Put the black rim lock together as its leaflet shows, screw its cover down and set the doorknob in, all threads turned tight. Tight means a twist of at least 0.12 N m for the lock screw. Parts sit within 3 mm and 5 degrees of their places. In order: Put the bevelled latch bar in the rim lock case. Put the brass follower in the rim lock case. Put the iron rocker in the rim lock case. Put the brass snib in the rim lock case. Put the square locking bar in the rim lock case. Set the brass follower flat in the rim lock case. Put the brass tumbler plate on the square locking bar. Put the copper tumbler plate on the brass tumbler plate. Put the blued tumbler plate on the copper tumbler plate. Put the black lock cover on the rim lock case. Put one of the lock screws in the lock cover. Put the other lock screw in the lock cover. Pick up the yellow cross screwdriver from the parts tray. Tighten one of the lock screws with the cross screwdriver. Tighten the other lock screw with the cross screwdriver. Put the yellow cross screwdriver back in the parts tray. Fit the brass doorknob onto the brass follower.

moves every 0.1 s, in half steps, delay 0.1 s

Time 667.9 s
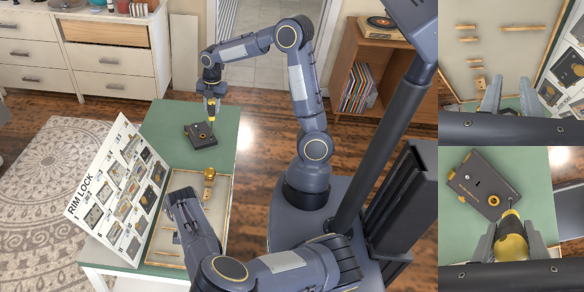C544 R498694502501600499598499481034e555597466 L476711396491586551403481515022e502627299

R502502498500434502500
R502508500500490500500
R502508498500552500500
R502502498500596500500
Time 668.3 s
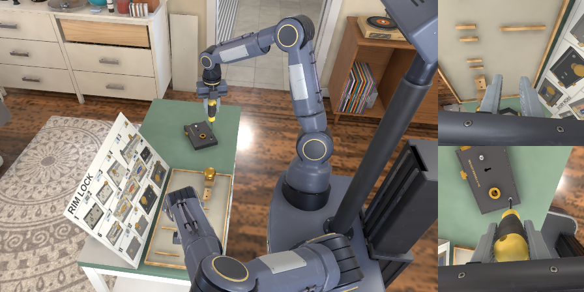C544 R498695502501600499599499515034e556598467 L476711396491586551403481515022e502627299

R502504498500618500500
R502504498500624500500e484498482
R502504498500624500500
R502504498500624502500
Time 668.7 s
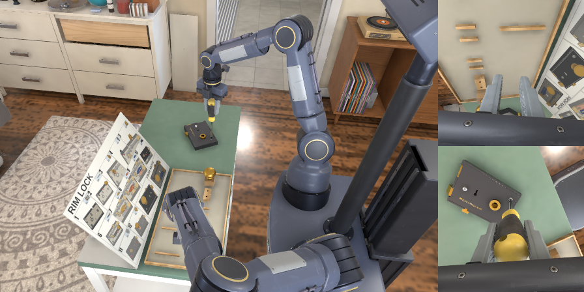C544 R498695501500600499579499438034e555597465 L476711396491586551403481515022e502627299

R502504498500624502500
R502504498500622502500
R500504498500624500500e479498476
R500504498500626500500
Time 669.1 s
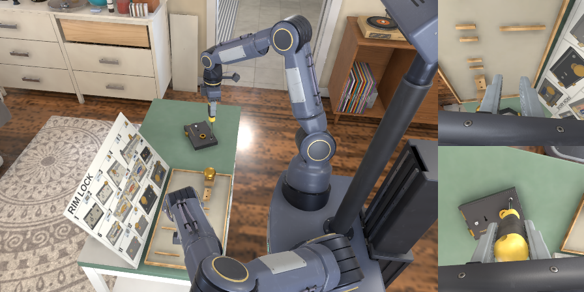C544 R498695501499600499504499400034e553596461 L476711396491586551403481515022e502627299

R500504498500624502500
R500504498502626502500
R500504498502624502500
R500504500500626502500e468506465
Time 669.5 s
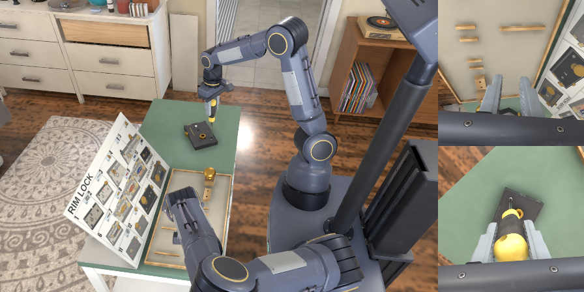C544 R498695501499600500427500432034e549596457 L476711396491586551403481515022e502627299

R500504500500626502500
R500504500502624500500
R500504500502624500500
R500504500502624500500
